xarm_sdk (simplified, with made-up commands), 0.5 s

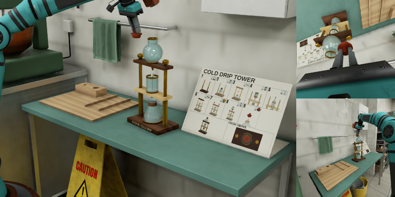R 712 -259 1220, 34 3 -94, -7 100 1, 16. Camera -262 -1679 1466, 56 77 -31, 81 -59 0
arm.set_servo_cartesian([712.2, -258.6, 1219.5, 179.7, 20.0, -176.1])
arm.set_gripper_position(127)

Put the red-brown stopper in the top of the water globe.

arm.set_servo_cartesian([752.8, -323.3, 1233.5, 179.9, 19.9, -176.2])
arm.set_gripper_position(0)
